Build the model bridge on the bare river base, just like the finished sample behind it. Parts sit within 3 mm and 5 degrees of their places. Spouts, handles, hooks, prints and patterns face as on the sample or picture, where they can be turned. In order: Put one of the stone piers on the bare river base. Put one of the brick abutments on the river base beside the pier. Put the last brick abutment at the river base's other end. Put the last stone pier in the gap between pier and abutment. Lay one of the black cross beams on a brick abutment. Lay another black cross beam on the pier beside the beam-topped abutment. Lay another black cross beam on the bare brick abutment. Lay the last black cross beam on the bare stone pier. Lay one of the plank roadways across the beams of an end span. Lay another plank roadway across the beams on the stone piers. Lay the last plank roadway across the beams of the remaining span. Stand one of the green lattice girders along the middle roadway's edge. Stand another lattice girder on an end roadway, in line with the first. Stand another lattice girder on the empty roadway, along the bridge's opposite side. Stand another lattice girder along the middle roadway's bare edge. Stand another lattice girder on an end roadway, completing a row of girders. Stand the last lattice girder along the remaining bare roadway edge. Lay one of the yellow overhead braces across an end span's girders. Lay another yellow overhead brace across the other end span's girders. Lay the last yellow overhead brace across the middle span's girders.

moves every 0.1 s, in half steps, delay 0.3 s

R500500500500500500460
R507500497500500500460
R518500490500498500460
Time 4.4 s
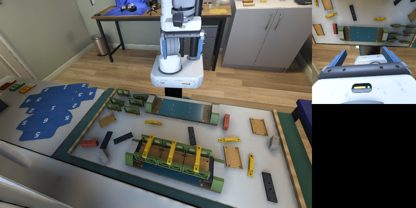C546 R515573378500600500402500519110e510500470

R535508479500492500460
R553520465500486500467
R570532456500478500500
R580536452500474500500
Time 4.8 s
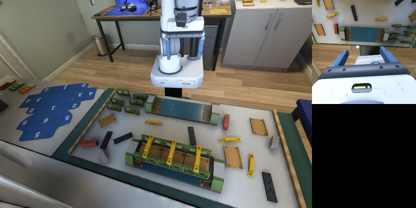C546 R519574376500600500401500516089e510500467

R581536451499472498500
R581536451499472498500
R581538451499470498500
R583538448499470498500
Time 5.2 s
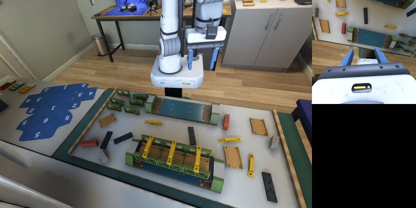C546 R536581366499600500400499498065e514502454

R581538449500472500500
R581538451500472500500
R581538451499472498500
R581536451499472498500
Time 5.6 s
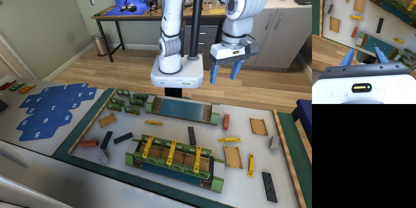C546 R554590355499600501403499476065e522506439

R581538451499470498500
R581538451499470498500
R579542450499472498500
R578546453498472501500
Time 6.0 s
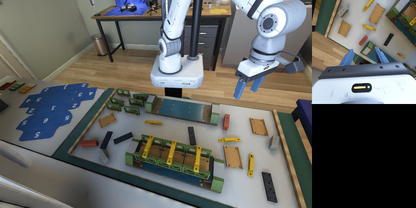C546 R569597346499600501409500458065e530512428

R574554454498472501500
R569560458499472498500
R562570461499472498500
R553578467499472498500
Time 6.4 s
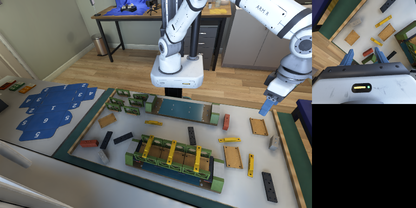C546 R587607336499600501421500439065e541523415

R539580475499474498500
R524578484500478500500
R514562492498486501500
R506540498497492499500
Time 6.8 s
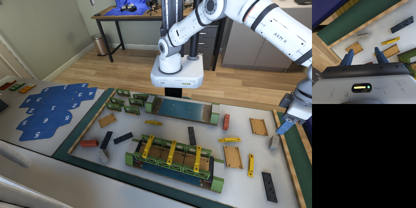C546 R601625327500600501437501422065e553541403

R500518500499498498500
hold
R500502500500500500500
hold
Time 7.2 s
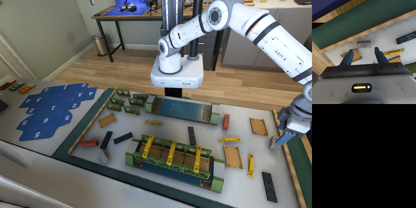C546 R602635326500600500443500418065e555545400

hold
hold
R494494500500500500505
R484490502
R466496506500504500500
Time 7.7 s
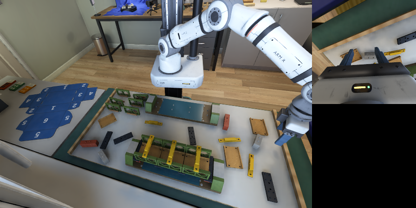C546 R602635326500600500443500418065e555545400

R451504507500506500500
R445512508500508500500
R451516507500508500500
R470518506
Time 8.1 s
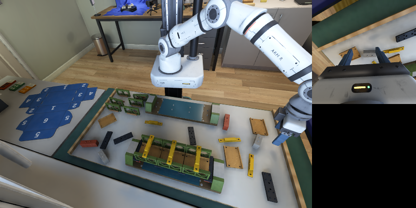C546 R599634327500600500442500418070e553542401

R486514502
R494508502
hold
hold
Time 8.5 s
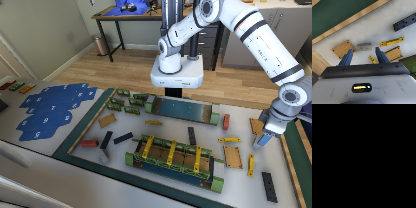C546 R588638328500600500438500421070e548538402

hold
hold
R500516500
R500530500
R500534500
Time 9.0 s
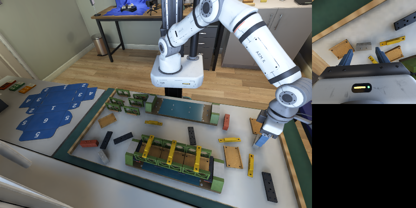C546 R588638328500600500438500421070e548538402

R501528502
R501520502
R500512500
hold
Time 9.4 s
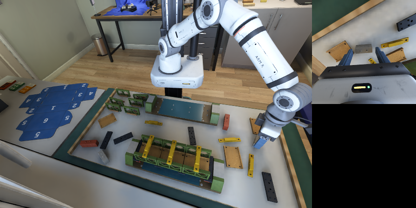C546 R588643328500600500438500421070e548540400

hold
hold
R500498500500500500476
hold
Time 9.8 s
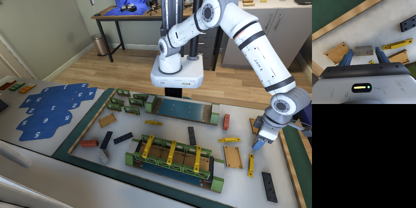C546 R588646328500600500438500421070e549542399

hold
hold
hold
hold
hold
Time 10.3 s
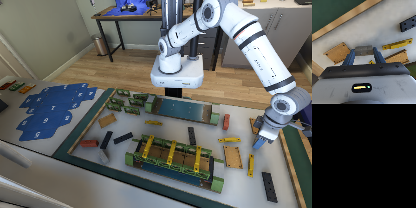C546 R588646328500600500438500421054e549542399

R501498502
R501488502
R499472503
R487456510500498500500
R469444524500494500500
R451444540500492500500
R437454552500488500500
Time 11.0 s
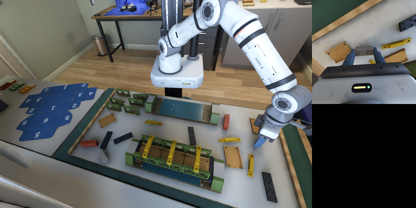C546 R588642329500600500439500421054e547538402

R429466558501488502500
R426476561503488501500
R422484563503488501500
R422488563500488500500
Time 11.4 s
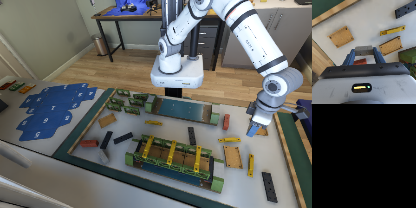C546 R576632338500600500445500417054e539525412

R422490563500488500500
R422492563501486502500
R422494563501488502500
R423498564500488500500
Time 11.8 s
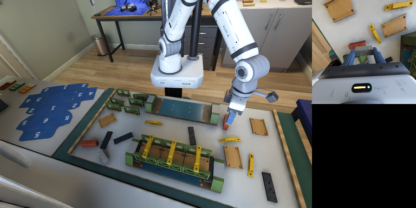C546 R559628352500600500452500412054e529514423

R423504564500488500500
R424512562501488502500
R432522554501488502500
R445536545500490500500
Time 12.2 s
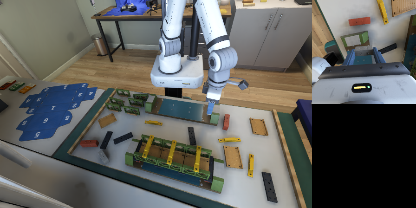C546 R544628364500600500460500408054e522509432

R464540528500494500500
R484532513
R497520503
hold
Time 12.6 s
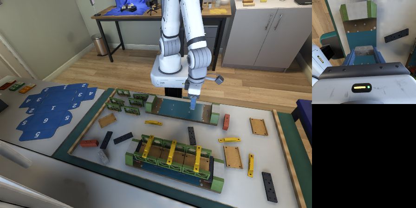C546 R529634376501600500469500405054e516506437

hold
hold
hold
hold
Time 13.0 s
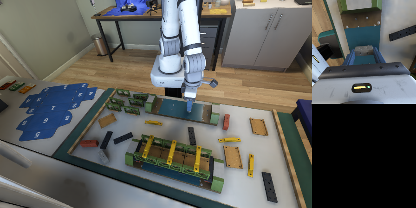C546 R527638377500600500469500405054e516507435

R500512500
R500522500
R500522500
R500514500
R500510500
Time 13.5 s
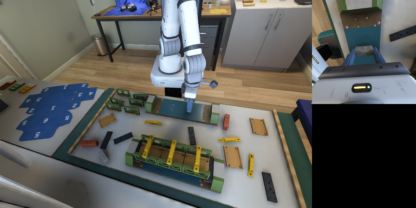C546 R528640377500600500469500405054e517508433

R500510500
R500506500
hold
hold
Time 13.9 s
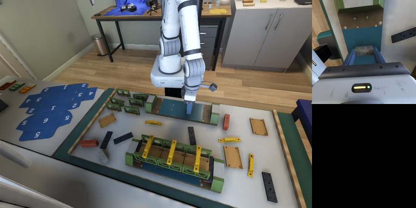C546 R528643377500600500469500405054e517509431

R500502500500498500535
hold
hold
hold
hold
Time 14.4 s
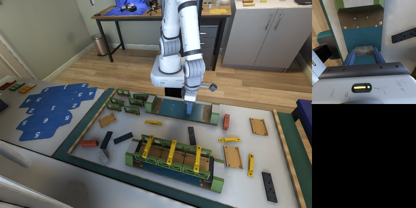C546 R528643377500600500470500405054e517509431

R500500500
hold
hold
R500490500
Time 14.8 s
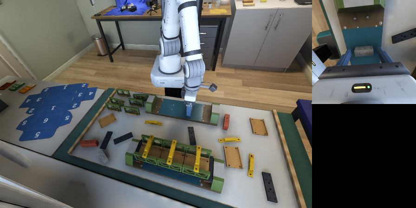C546 R528643377500600500470500405089e517509431

R502474499
R512460493500502500500
R534452482
R556454468503504501500
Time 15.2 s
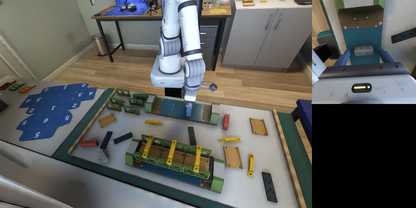C546 R528641377500600500470500405089e517508433

R572464459500506500500
R580476454500506500500
R582484453500504500500
R583494450500504500500
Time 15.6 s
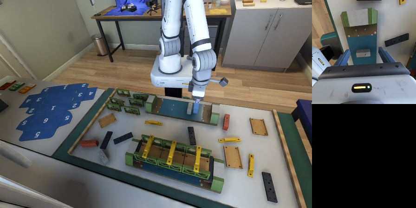C546 R536632372500600501467501405089e519507435

R583504450499506498500
R574518459
R558536467499504498500
R537540478
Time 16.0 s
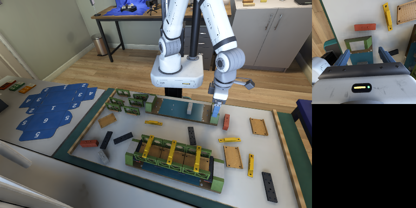C546 R557630360499600501463501407089e529512427

R518534490500502500500
R504520498
hold
hold
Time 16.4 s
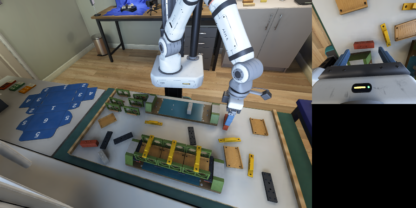C546 R566637355500600501461501408089e534518420

hold
R500500500
hold
hold
hold
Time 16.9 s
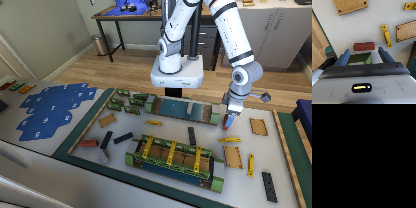C546 R566638355500600501461501408089e535519418

R500518500
R500536500
R500540500
R500534500
R500522500
R500514500
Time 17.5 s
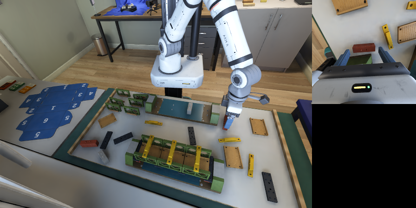C546 R566643355500600501461501408089e537521415

hold
hold
hold
hold
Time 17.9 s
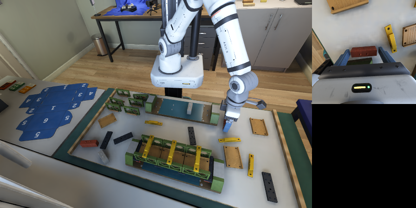C546 R566648355500600501461501408089e537523414

R500500500500500500476
hold
hold
hold
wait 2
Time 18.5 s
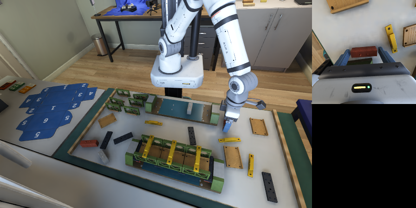C546 R566648355500600501461501408079e537523414

hold
R500498500
R500492500
R500480500
R499466503
R496446506500498500500
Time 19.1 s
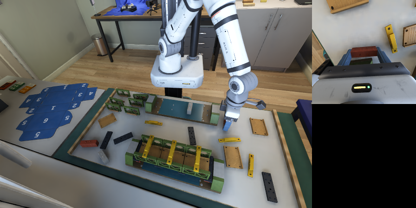C546 R566648355500600501461501408073e537523414

R489428511500496500500
R475420519500496500500
R465424530500496500500
R452440541500494500500
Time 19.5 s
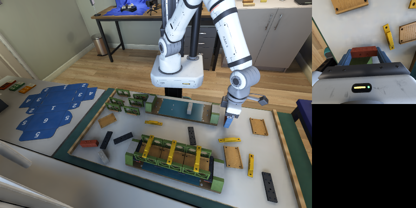C546 R565639356500600501462501407073e534517420

R443462550500494500500
R444504547500494500500
R453542539
R471564523501496502500
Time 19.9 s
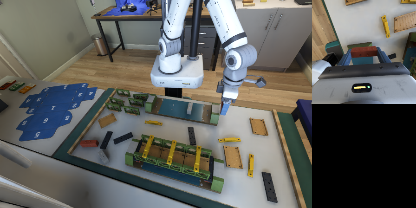C546 R558625362500600500465500406073e528511430

R485564511501496502500
R495548504
R498530501
R500512500
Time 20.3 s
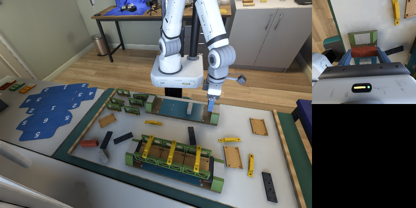C546 R548631370500600500469500405073e524509433

R500504500
hold
hold
hold
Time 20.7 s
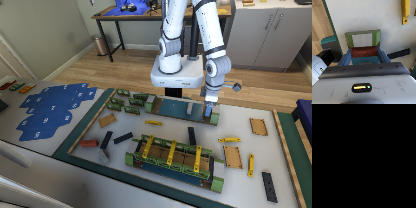C546 R547639370499600501469500405073e526511429

R504510498
R506522500
R506522500
R503516501
R500510500
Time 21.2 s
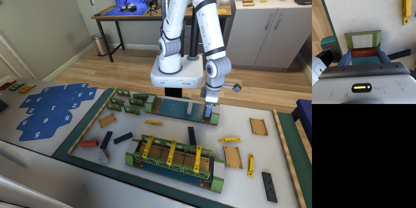C546 R548641370499600501469500405073e527512427

R500510500
hold
hold
hold
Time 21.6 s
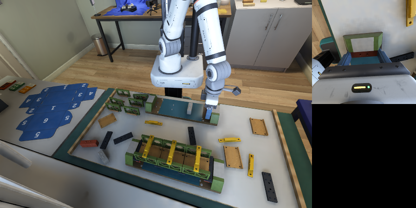C546 R548644370499600500469500405073e528513425

R500502500500500500516
hold
hold
hold
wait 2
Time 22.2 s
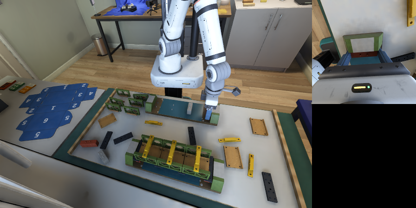C546 R548645370500600501469501405086e528513425

R500488500
R500470500
R491448499500504500500
R479430496500512500500
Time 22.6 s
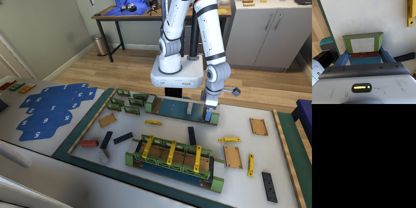C546 R548645370499600501469501405089e528513424

R457424490500518500500
R430434483500522500500
R409454479500526500500
R398474477500528500500
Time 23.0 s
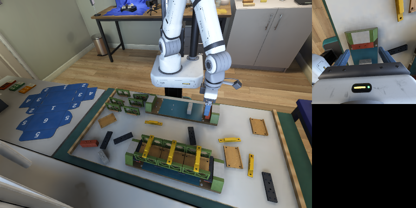C546 R543630369500600501462500408089e522508434

R394490475500528500500
R392500473501526502500
R392508475501526502500
R392512475501526502500
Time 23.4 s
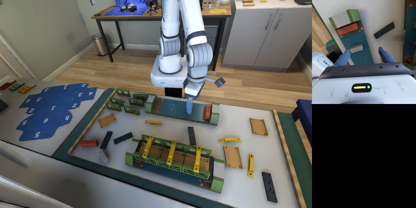C546 R522623364501600501444501417089e514506436

R392512475498526501500
R392512475498526501500
R392510475501526502500
R392512475501526502500
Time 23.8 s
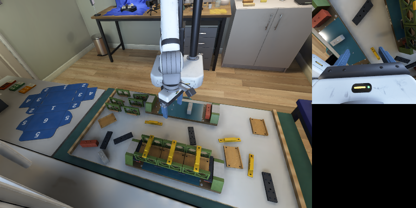C546 R499625359501600501429501430089e506509431

R394512475501528502500
R392510475499528503500
R392510475498526501500
R394510475500526500500
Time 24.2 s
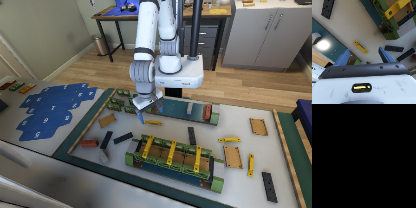C546 R475628353501600501416501446089e496513424

R394512475501526502500
R394512475501526502500
R393510477498526501500
R393510477498526501500
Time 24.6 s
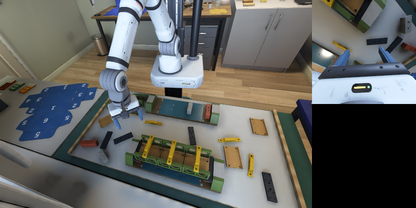C546 R452630347501600501407501464089e485520417

R392512475500526500500
R394514475501528502500
R402518478501526502500
R412518480498520501500
